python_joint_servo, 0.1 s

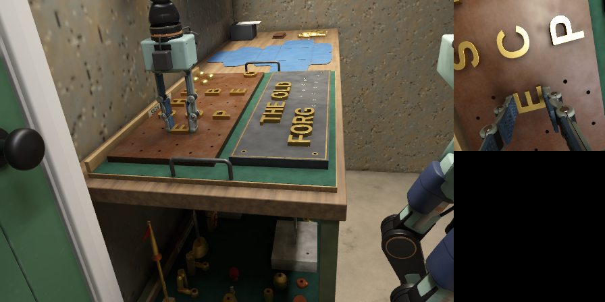R joints 10 58 31 72 -31 58 -65, 639 80 899, 0 1 -100, -100 0 0, 41. Torso joints 396. Base. Camera 327 777 1202, 26 -85 -46, -96 -24 -9
arm.servo_j([0.181, 1.009, 0.549, 1.261, -0.541, 1.014, -1.133])
arm.gripper.move(0.041)
torso.move(0.396)
base.move(0.000, 0.000, 0.000)

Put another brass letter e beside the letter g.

arm.servo_j([0.182, 1.003, 0.551, 1.262, -0.539, 1.018, -1.133])
arm.gripper.move(0.029)
